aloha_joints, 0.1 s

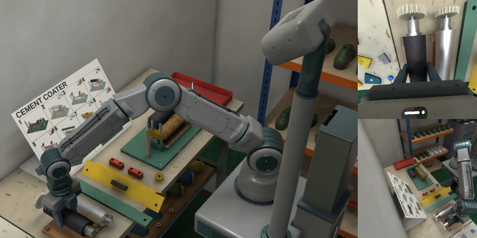R joints -32 50 27 76 -24 59 62, 473 463 78, 0 0 -100, 3 -100 0, 47. Torso joints 484. Base. Camera -352 1030 1208, 46 -64 -62, -81 -59 1
[-0.567, 0.877, 0.471, 1.328, -0.416, 1.029, 1.074, 0.43, 0.484, 0.000, 0.000, 0.000]

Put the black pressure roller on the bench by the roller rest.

[-0.565, 0.917, 0.493, 1.307, -0.447, 1.022, 1.082, 0.32, 0.484, 0.000, 0.000, 0.000]
